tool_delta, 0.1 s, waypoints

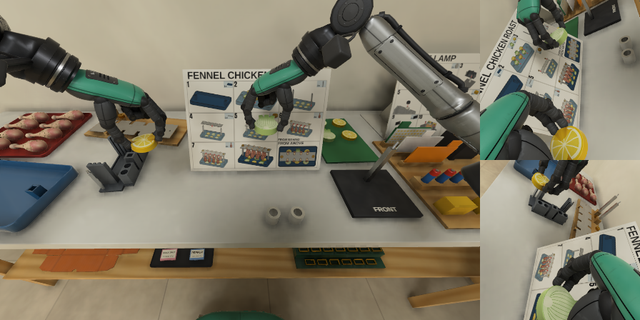R 60 224 343, 0 100 -1, -96 0 29, 50, tips 15 13 124, 24 77 126, 6 79 125, -10 43 56, -22 42 51. L -201 220 285, 0 100 1, -87 1 -50, 43, tips 15 -16 125, 24 -74 125, 6 -74 126, -10 -41 64, -21 -40 58. Base. Head 0 34. Camera 426, 0 71 71, 100 0 0

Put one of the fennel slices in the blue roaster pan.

R500500500500500500485t500511499i499496499m500493498r500499500l501499500 L500501500501500499496t500497500i500502499m500502499r500500500l499500498 B492581499 E499500
